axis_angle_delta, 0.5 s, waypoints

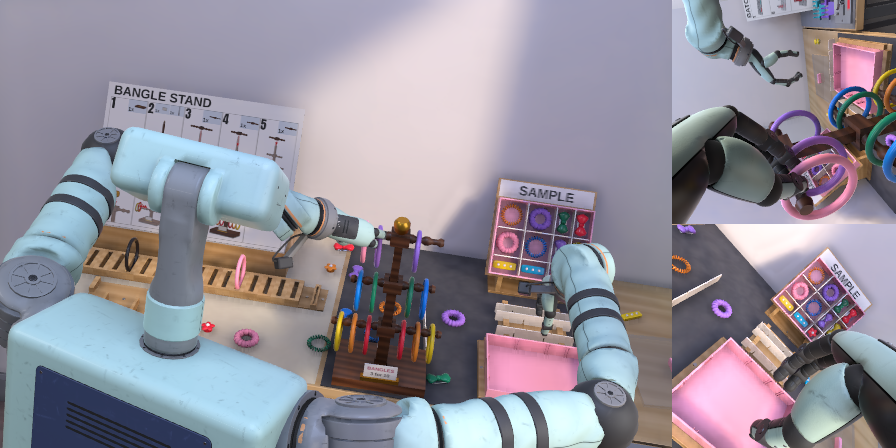R 654 -360 933, 0 0 -100, 96 28 0, 38, tips 12 14 104, 18 65 106, 3 65 105. L 563 -53 1040, 80 7 -59, -16 98 -9, 3, tips 14 -32 105, 18 -48 106, 4 -48 106. Base. Camera -542 -430 1801, 79 31 -53, 41 -91 9

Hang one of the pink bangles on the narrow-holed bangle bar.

right position: 0.0 0.1 0.0; gripper: 3.8; thumb: 0.0 0.0 0.0; index: 0.0 0.0 0.0; middle: 0.0 0.0 0.0
left position: -0.1 0.0 -0.4; rotation: -0.20 -0.01 -0.98 1.7; gripper: 0.5; thumb: 0.0 0.1 0.0; index: 0.0 -0.1 0.0; middle: 0.0 -0.1 0.0
base: 0.0 0.0 0.0
